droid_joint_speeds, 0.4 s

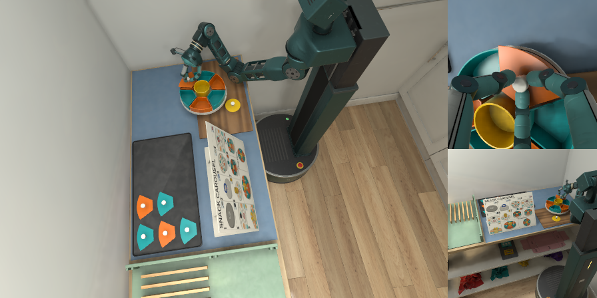R joints 35 49 103 68 -105 146, 563 -146 110, 37 26 -89, -61 -66 -44, 16, tips 0 -18 152, 13 7 152, -13 8 151. Torso joints 496. Base. Camera 434 668 1117, 1 -37 -93, -99 14 -6

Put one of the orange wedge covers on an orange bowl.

[-0.02, -0.03, 0.04, -0.03, -0.02, 0.04, 1.00, 0.000, 0.000, 0.000, 0.000, 0.000, -0.002, 0.000, 0.000, 0.000, 0.000, 0.000, 0.000, 0.000]
